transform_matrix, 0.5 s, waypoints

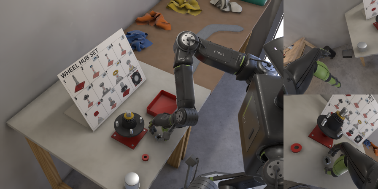R 413 -53 22, 0 -1 -100, 85 -52 1, 47, tips 15 16 124, 24 78 125, 6 77 125, -10 41 64, -22 40 58. L 400 362 224, 0 0 -100, -100 0 0, 96, tips 15 12 123, 21 -106 124, 4 -106 125, -13 -107 122, -28 -104 102. Base. Camera 388 635 989, 10 -68 -72, -99 -15 0
right matrix: 0.523 0.852 0.004 0.413 0.852 -0.523 -0.011 -0.053 -0.007 0.009 -1.000 0.022; gripper: 0.047; thumb: 0.015 0.016 0.124; index: 0.024 0.078 0.125; middle: 0.006 0.077 0.125; ring: -0.010 0.041 0.064; little: -0.022 0.040 0.058
left matrix: 0.000 -1.000 -0.003 0.400 -1.000 0.000 -0.002 0.362 0.002 0.003 -1.000 0.224; gripper: 0.096; thumb: 0.015 0.012 0.123; index: 0.021 -0.106 0.124; middle: 0.004 -0.106 0.125; ring: -0.013 -0.107 0.122; little: -0.028 -0.104 0.102
base: 0.000 0.000 0.000

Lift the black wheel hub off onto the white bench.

right matrix: 0.523 0.853 0.003 0.413 0.853 -0.523 -0.011 -0.053 -0.008 0.008 -1.000 0.109; gripper: 0.054; thumb: 0.015 0.010 0.124; index: 0.023 0.084 0.125; middle: 0.006 0.084 0.125; ring: -0.010 0.040 0.065; little: -0.021 0.039 0.060
left matrix: 0.000 -1.000 -0.002 0.400 -1.000 0.000 -0.002 0.362 0.002 0.002 -1.000 0.224
